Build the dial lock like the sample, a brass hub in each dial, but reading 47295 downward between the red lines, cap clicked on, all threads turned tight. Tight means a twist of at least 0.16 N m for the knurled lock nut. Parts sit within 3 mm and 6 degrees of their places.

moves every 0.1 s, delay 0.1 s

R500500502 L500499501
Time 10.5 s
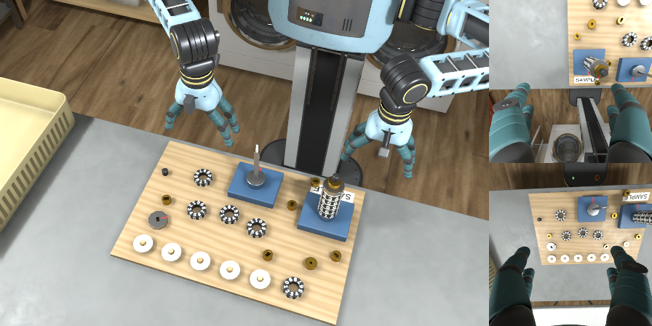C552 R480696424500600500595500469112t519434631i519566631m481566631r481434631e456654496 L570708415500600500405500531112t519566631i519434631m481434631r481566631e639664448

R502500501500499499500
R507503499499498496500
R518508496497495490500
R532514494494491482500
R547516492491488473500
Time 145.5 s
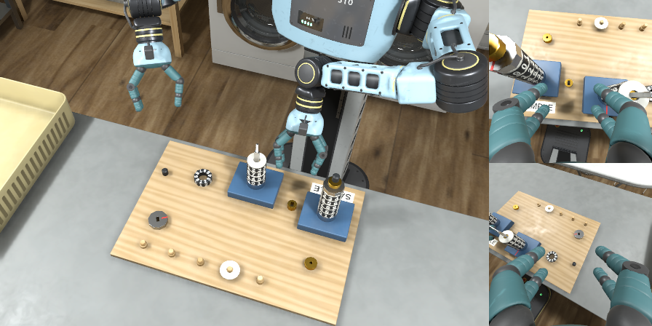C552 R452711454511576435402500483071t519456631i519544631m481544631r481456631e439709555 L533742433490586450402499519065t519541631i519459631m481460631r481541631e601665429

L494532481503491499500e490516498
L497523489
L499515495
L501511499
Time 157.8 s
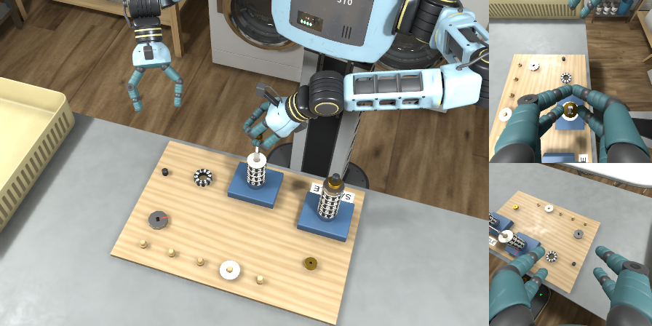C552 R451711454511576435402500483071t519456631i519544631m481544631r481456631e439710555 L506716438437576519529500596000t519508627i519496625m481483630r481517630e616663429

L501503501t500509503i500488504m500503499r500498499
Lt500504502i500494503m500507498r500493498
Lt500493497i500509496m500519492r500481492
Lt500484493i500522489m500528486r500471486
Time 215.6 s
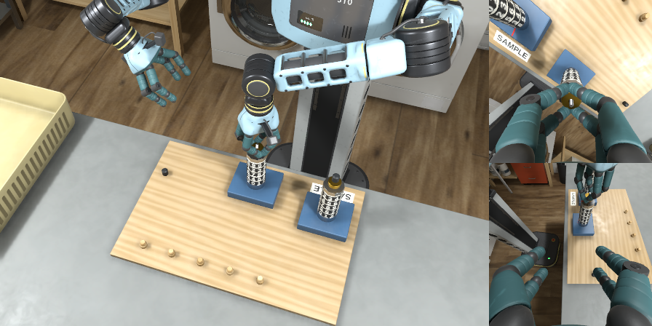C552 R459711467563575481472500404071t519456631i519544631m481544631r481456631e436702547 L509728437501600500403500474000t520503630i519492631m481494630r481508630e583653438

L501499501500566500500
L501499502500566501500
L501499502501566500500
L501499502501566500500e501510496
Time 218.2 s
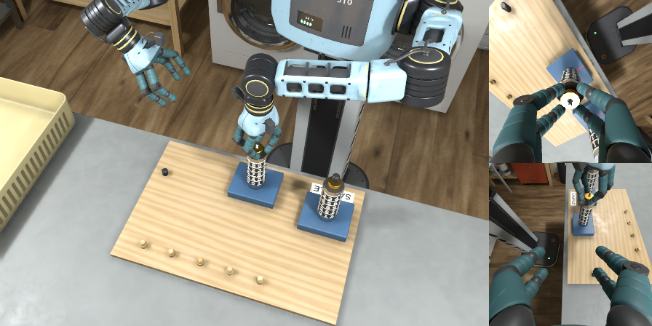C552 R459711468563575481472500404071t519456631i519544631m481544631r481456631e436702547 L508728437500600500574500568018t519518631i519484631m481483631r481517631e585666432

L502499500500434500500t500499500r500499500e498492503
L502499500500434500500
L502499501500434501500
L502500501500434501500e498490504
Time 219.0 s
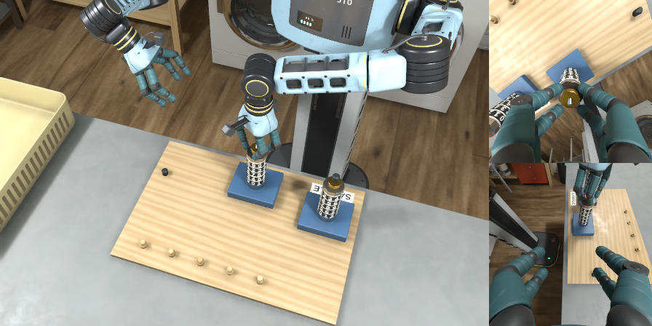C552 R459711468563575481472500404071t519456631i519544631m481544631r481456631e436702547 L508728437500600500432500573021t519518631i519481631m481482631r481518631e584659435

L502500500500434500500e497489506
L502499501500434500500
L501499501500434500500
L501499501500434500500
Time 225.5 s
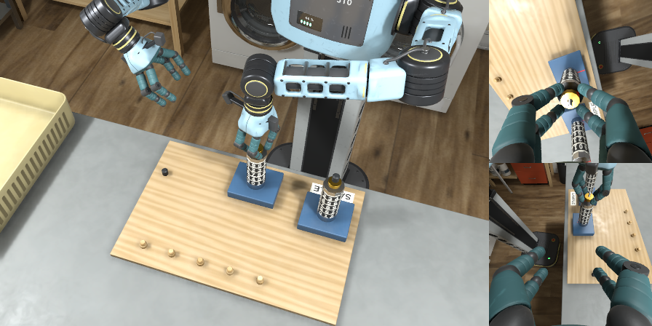C552 R459711468563575481472500404071t519456631i519544631m481544631r481456631e436702547 L508728437500600500551500586021t519519631i519482631m481482631r481518631e585665432

L502500500499434500500t500499500i500501500e499491503
L501499501500434500500r500498500
L501499501500434501500t500499500
L501499501500434501500
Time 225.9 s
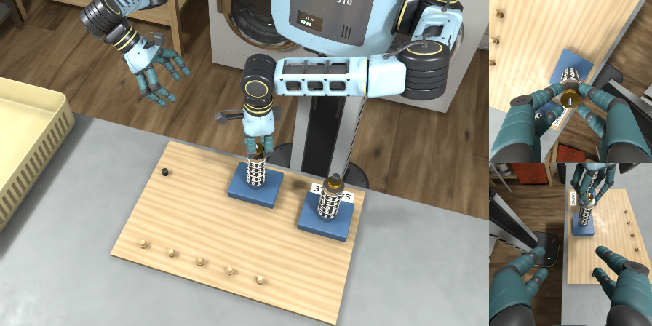C552 R459711468563575481472500404071t519456631i519544631m481544631r481456631e436702547 L508728437500600500474500597021t519519631i519482631m481482631r481519631e584663433

L502500501500434500500e498489505
L502500501500434500500
L502499500500434500500
L502499500500434500500
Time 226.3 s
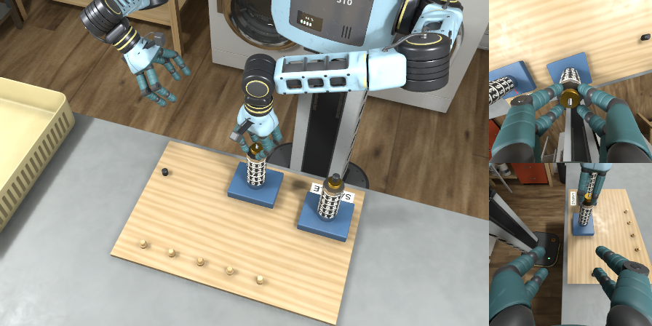C552 R459712468563575481472500404071t519456631i519544631m481544631r481456631e436702547 L508728437500600500413500550020t519518631i519482631m481482631r481518631e584659435

L501499500500434500500
L502499501500434500500
L501499501500434500500e495487508
L502499501500434500500
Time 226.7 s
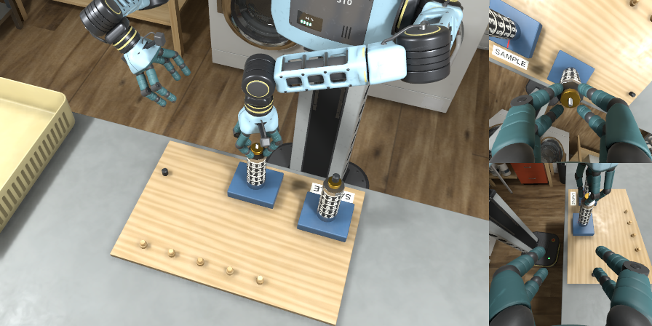C552 R459711468563575481472500404071t519456631i519544631m481544631r481456631e436702547 L508728437500600500404500473020t519518631i519482631m481482631r481518631e583656436

L501499501500434500500
L502499501500434500500
L501500501500434500500
L502500500500434500500
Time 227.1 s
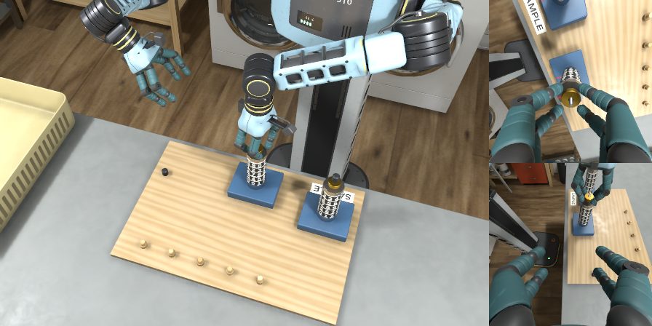C552 R459711468563575481472500404071t519456631i519544631m481544631r481456631e436702547 L508728437500600500452500412020t519518631i519482631m481482631r481518631e582651439

L501499500500434500500
L502499500500434500500e493487513
L501499501500434500500
L502499500500434500500
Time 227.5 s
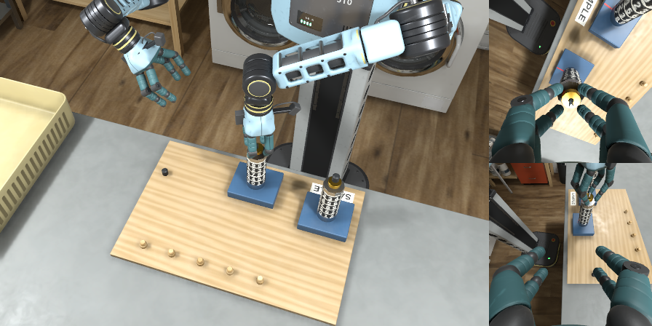C552 R459712468563575481472500404071t519456631i519544631m481544631r481456631e436702547 L508728437500600500528500404020t519518631i519482631m481482631r481518631e580647443

L501499501500434500500
L502499500500438500500
L502499500500456500500
L502499500500477501500
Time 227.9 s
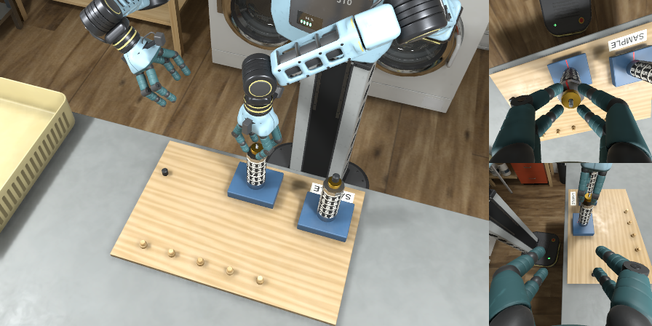C552 R459711468563575481472500404071t519456631i519544631m481544631r481456631e436702547 L508728437500600500587500451020t519518631i519482631m481482631r481518631e578642448

hold
hold
hold
L501500501t500495500i500505500m500505500r500495500
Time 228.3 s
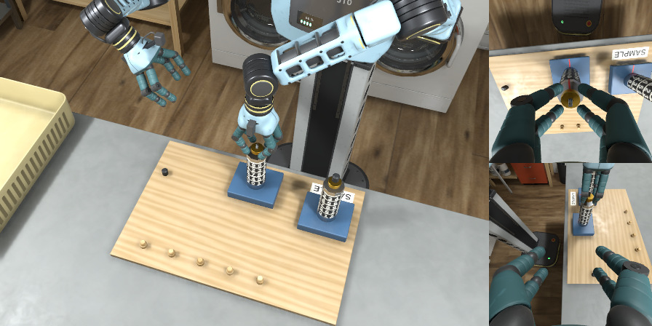C552 R459711468563575481472500404071t519456631i519544631m481544631r481456631e436702547 L508728437500600500592500462020t519518631i519482631m481482631r481518631e578641449

L501500501500501500500
Lt500495500i500505500m500505500r500495500
L502499501500505500500t500494500i500505500m500505500r500495500
L502499500500523500500t500495500i500505500m500505500r500495500
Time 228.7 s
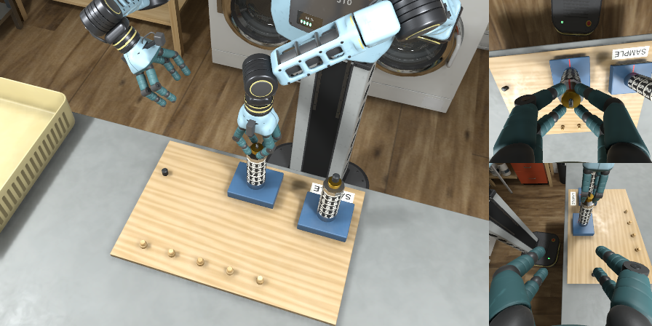C552 R459711468563575481472500404071t519456631i519544631m481544631r481456631e436702547 L508728437500600500592500461010t519513631i519487631m481486631r481513631e577641449

L502499500500543500500t500494500i500505500m500505500r500495500
L501500500500559500500t500494500i500505500m500500499r500499500
L501500501500564500500i500503500m500499500
L501500501500566500500t500496498i500506498m500507498r500493497
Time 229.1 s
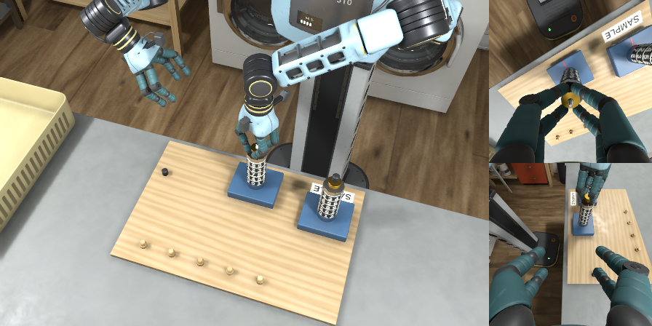C552 R459711468563575481472500404071t519456631i519544631m481544631r481456631e436702547 L508728437500600500562500421001t519507632i519490632m481489631r481511632e579643446

L501500501500566500500t499494496i500511494m500513495r500486494
L500500501500566500500t499492495i500514493m500517493r500481492
L501500501499566500500t499492496i500514493m500515493r500482492e503512491
L501499500500566501500
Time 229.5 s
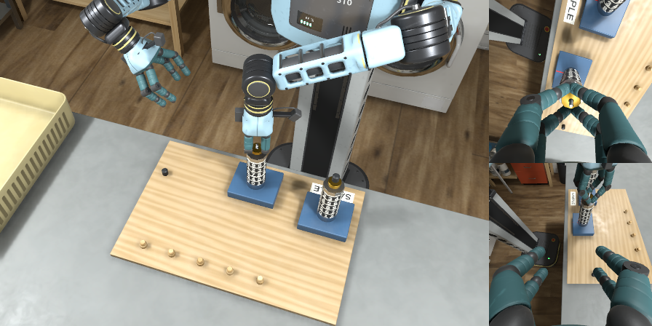C552 R459712467563575481472500404071t519456631i519544631m481544631r481456631e436702547 L508728437501600500487500401000t519505630i519493630m481494630r481507630e581649441

L501499501500567501500
L501499500500567500500
L501499501500566500500
L501499501500566500500e502511494
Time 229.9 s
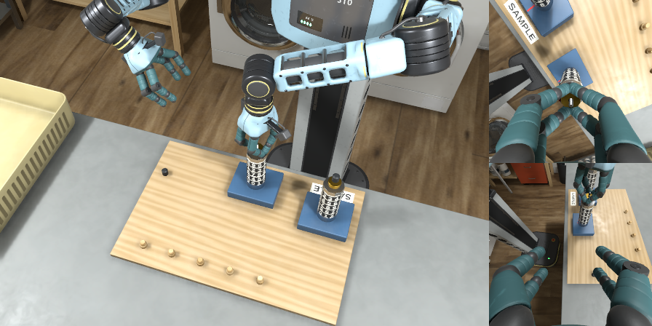C552 R459711468563575481472500404071t519456631i519544631m481544631r481456631e436702547 L508728437500600500420500440000t520504630i519493630m481495630r481506630e582653438

L501499501500566501500
L501499501500566501500
L501499501500566501500
L501499501500567500500
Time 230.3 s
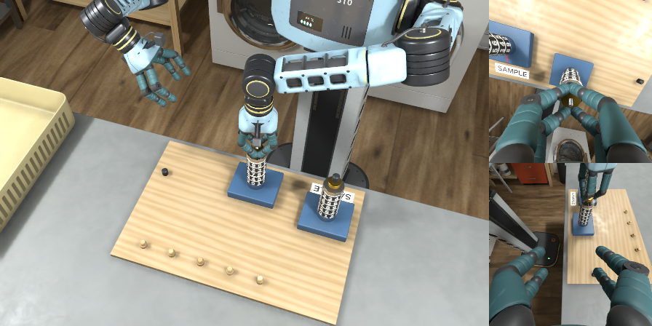C552 R459711468563575481472500404071t519456631i519544631m481544631r481456631e436702547 L508729437500600500401500514000t520504630i519493630m481495630r481506630e583657436

L501499501500567500500
L501499501500566500500e500508497
L501499501500566500500
L501499501500566500500
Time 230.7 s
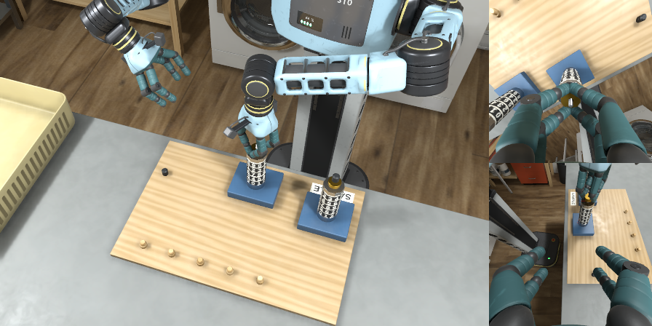C552 R459711467563575481472500404071t519456631i519544631m481544631r481456631e436702547 L508729437500600500441500581000t520504630i519493630m481495630r481506630e584661434

L501499501500567500500
L501499502500567500500
L501499502500566500500
L501499502500566500500
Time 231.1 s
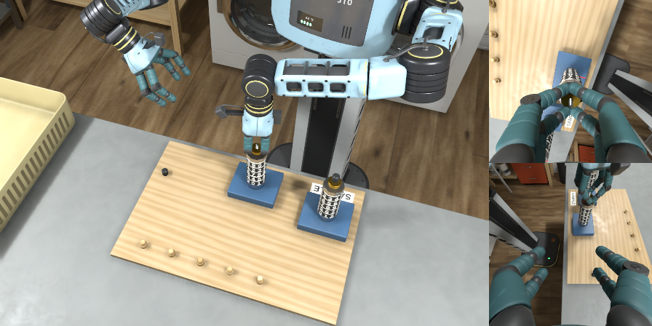C552 R459711467563575481472500404071t519456631i519544631m481544631r481456631e436702547 L508729437500600500517500599000t520504630i519493630m481495630r481506630e585664433

L501499501500566500500e499505499
L502499502500567500500
L502498502500563500500
L502499501500544500500
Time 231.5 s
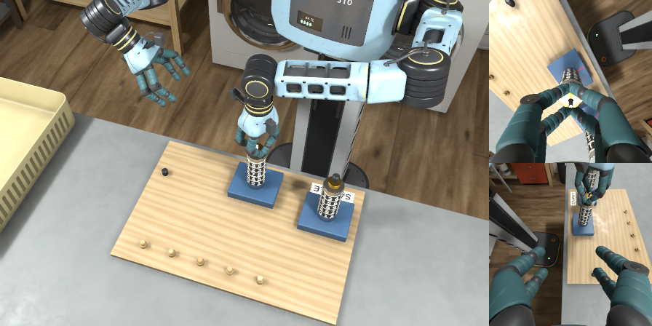C552 R459711468563575481472500404071t519456631i519544631m481544631r481456631e436702547 L508729437500600500582500558000t520504630i519493630m481495630r481506630e585666432

L502499501500523500500
Lt499494497i500512495m500509496r500490495
Lt499495498i500509496m500507497r500492496
Lt499494497i500511495m500508496r500490495
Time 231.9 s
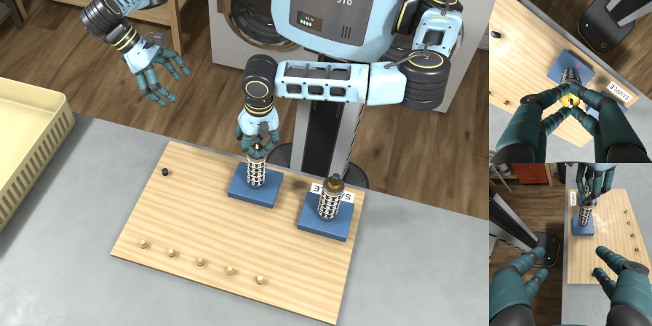C552 R459711468563575481472500404071t519456631i519544631m481544631r481456631e436702547 L508729437500600500595500531000t520504630i519493631m481495630r481506630e585667432

R503500501t500506500i500495500m500494500r500506500 Lm500509495
R506503499500501499500t500512500i500488500m500488500r500512500 Lt499499498i500507496m500504497r500495497
R510507497499502498500t500512500r500512500 L502499502500496500500t499507500i500497499m500495500r500505500
R517515492498505495500t500512500i500488500m500488500r500512500 L502499501500478500500t499513501i500490500m500488501r500511501
R524521489497508492500t500512500i500488500m500488500r500512500 L502498501500457500500t499513502i500489501m500488502r500512501
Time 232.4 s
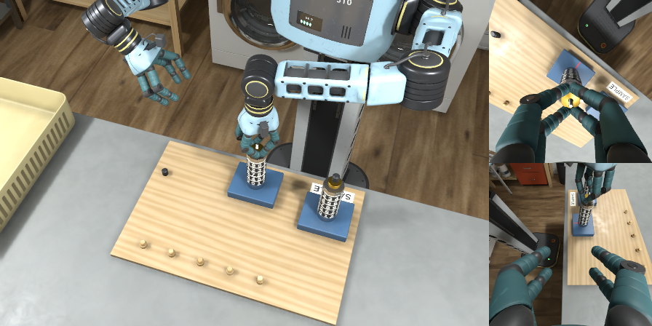C552 R460713467564574481471500404054t519466631i519536631m481535631r481465631e436702547 L508729437500600500595500532000t520506630i519492630m481493630r481507630e585667432

R531529485495511488500t500512500i500488500m500488500r500512500 L501498501500441500500t499510501i500489501m500488501r500512501
R535535482493513485500t500512500i500487500m500487500r500512500 L501499501500435500500t500503501i500493501m500495501r500507501
R538539480492514484500t500502500i500493500m500494500r500506500 L501500500500434500500i500498500r500502500e498491503
R540541480491515484500t500509497i500486495m500486495r500514495 L501500500500434500500t500499500i500501500m500501500r500499500
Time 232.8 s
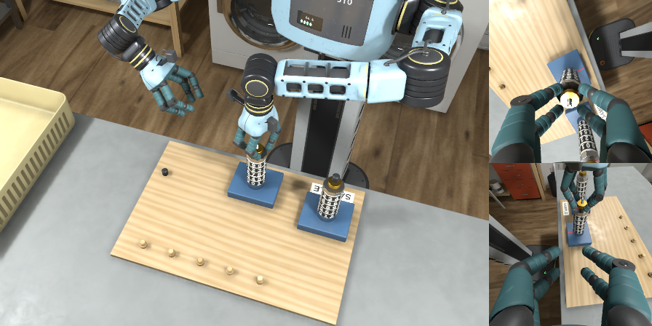C552 R470722462570565470460500408026t519480631i519523631m481522631r481478631e438707552 L508728437500600500560500580022t518519631i519481631m481481631r481519631e585666432

R541542481490515484500t500504500i500495500m500495500r500505500 L502499500500434500500
R540543483490515485500t500509497i500487495m500487495r500513495 L502499501500434500500
R538542485490515486500t500516492i500475487m500475487r500524487 L502499501500433500500
R535539487490514488500t500502499i500496499m500496499r500504499 L501500501500433500500
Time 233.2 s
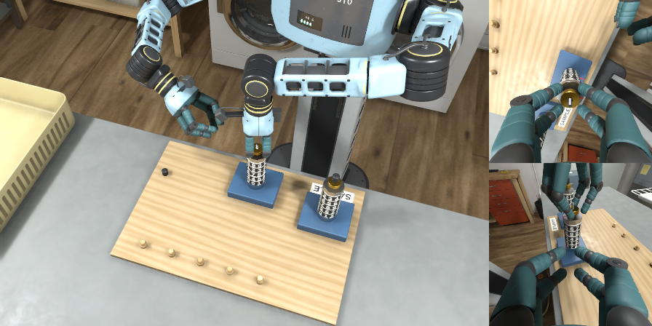C552 R483736455574547452445500416010t519487630i519513630m481512630r481487630e444717558 L508728437500600500486500599020t518518631i519482631m481481631r481519631e584663433

R530534489491512490500t500506498i500491496m500490496r500510496 L501499500499434500500e498489505
R526528490492510492500t500493504i500510505m500509504r500492504 L501500500499434500500
R522523492494508494500 L502499501500434500500
R518519494495506495500 L501499501500434501500
